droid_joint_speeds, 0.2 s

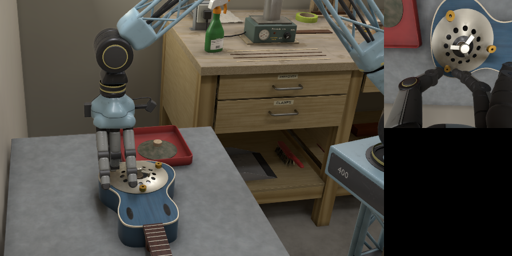R joints 51 37 29 100 -22 49 -91, 647 -342 94, 1 0 -100, 21 98 1, 18, tips 0 -23 175, 30 122 159, 0 19 177, -30 123 159. Torso joints 507. Camera 1017 730 780, -42 -78 -46, -89 45 7

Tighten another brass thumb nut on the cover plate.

[-0.01, 0.03, -0.02, 0.02, -0.02, -0.05, 0.01, 0.87, 0.000, -0.002, 0.006, 0.000, 0.005, -0.006, 0.000, 0.012, 0.006, 0.000, 0.003, -0.005, 0.000]
